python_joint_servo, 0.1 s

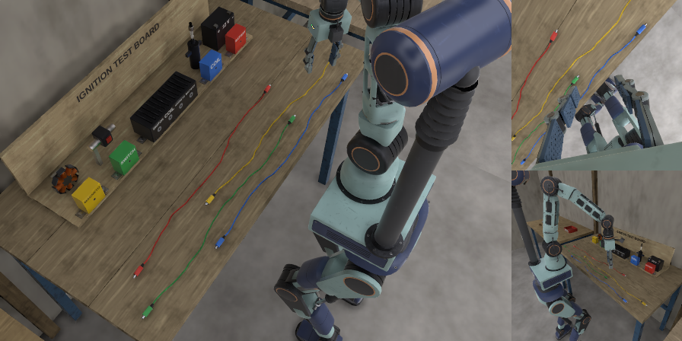R joints 5 7 -42 122 7 49 -16, 306 -269 1030, 6 -4 -100, -57 -82 0, 65. Torso joints 362. Base. Camera -104 743 2078, 29 -47 -83, -85 -53 0
arm.servo_j([0.094, 0.116, -0.729, 2.128, 0.123, 0.863, -0.284])
arm.gripper.move(0.065)
torso.move(0.362)
base.move(0.000, 0.000, 0.000)

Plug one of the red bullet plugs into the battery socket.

arm.servo_j([0.062, 0.202, -0.711, 2.120, 0.187, 0.779, -0.109])
arm.gripper.move(0.055)
